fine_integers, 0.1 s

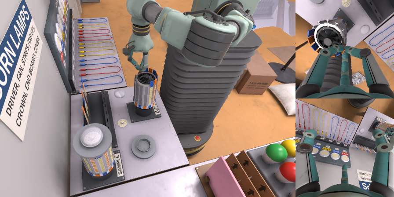R 521 -22 1239, 0 0 -100, 0 100 0, 142, tips 0 -82 147, 71 41 147, -71 41 147. L 398 253 997, -2 5 -100, 99 -13 -3, 0, tips 0 7 145, 8 -5 146, -6 -2 145. Base. Camera 450 822 1449, -11 -66 -75, -99 9 7
52150,-2194,123890,0,-31393,19,14210,0,-8181,14668,7069,4080,14674,-7070,4079,14674,39833,25303,99652,-23183,-20395,-265,0,0,733,14524,793,-473,14630,-564,-207,14544,0,0,0

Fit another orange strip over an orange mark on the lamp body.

52165,-2178,123879,-7,-31401,-1,14210,0,-8180,14669,7067,4080,14675,-7068,4079,14675,39833,25278,99282,-23191,-20401,-276,498,0,-448,13814,-1129,625,13247,1131,679,13351,7,9,0
